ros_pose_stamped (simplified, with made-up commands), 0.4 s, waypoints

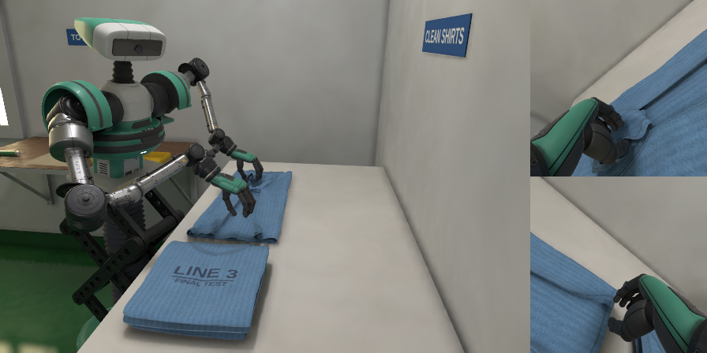R 458 -20 89, 16 4 -99, 96 24 16, 26, tips 15 26 124, 21 68 125, 4 68 125, -13 68 121, -27 70 109. L 307 383 43, 23 5 -97, -94 -23 -23, 24, tips 15 -27 124, 21 -67 125, 4 -67 125, -13 -66 122, -28 -68 109. Base. Camera 971 -1028 589, -37 87 -32, 92 39 0
right_pose: {position: {x: 0.4581, y: -0.0204, z: 0.0889}, orientation: {x: 0.611, y: 0.787, z: 0.064, w: 0.052}}
right_gripper: {position: 0.0265}
right_thumb: {thumb_x: 0.0151, thumb_y: 0.0261, thumb_z: 0.1240}
right_index: {index_x: 0.0214, index_y: 0.0677, index_z: 0.1252}
right_middle: {middle_x: 0.0045, middle_y: 0.0675, middle_z: 0.1249}
right_ring: {ring_x: -0.0127, ring_y: 0.0677, ring_z: 0.1213}
right_little: {little_x: -0.0275, little_y: 0.0701, little_z: 0.1088}
left_pose: {position: {x: 0.3075, y: 0.3828, z: 0.0426}, orientation: {x: -0.782, y: 0.612, z: -0.077, w: 0.090}}
left_gripper: {position: 0.0245}
left_thumb: {thumb_x: 0.0153, thumb_y: -0.0272, thumb_z: 0.1240}
left_index: {index_x: 0.0213, index_y: -0.0666, index_z: 0.1254}
left_middle: {middle_x: 0.0040, middle_y: -0.0668, middle_z: 0.1250}
left_ring: {ring_x: -0.0128, ring_y: -0.0662, ring_z: 0.1215}
left_little: {little_x: -0.0278, little_y: -0.0677, little_z: 0.1095}
base: {forward: 0.0000, left: 0.0000, turn_left: 0.000}

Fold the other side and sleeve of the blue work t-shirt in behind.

right_gripper: {position: 0.0264}
right_thumb: {thumb_x: 0.0150, thumb_y: 0.0262, thumb_z: 0.1240}
right_index: {index_x: 0.0212, index_y: 0.0680, index_z: 0.1250}
right_ring: {ring_x: -0.0126, ring_y: 0.0676, ring_z: 0.1215}
right_little: {little_x: -0.0274, little_y: 0.0702, little_z: 0.1088}
left_pose: {position: {x: 0.3075, y: 0.3924, z: 0.0601}, orientation: {x: -0.775, y: 0.626, z: -0.055, w: 0.065}}
left_gripper: {position: 0.0258}
left_thumb: {thumb_x: 0.0153, thumb_y: -0.0265, thumb_z: 0.1243}
left_index: {index_x: 0.0210, index_y: -0.0669, index_z: 0.1249}
left_middle: {middle_x: 0.0040, middle_y: -0.0667, middle_z: 0.1248}
left_ring: {ring_x: -0.0124, ring_y: -0.0676, ring_z: 0.1212}
left_little: {little_x: -0.0277, little_y: -0.0697, little_z: 0.1088}
base: {forward: 0.0001, left: 0.0001, turn_left: 0.000}
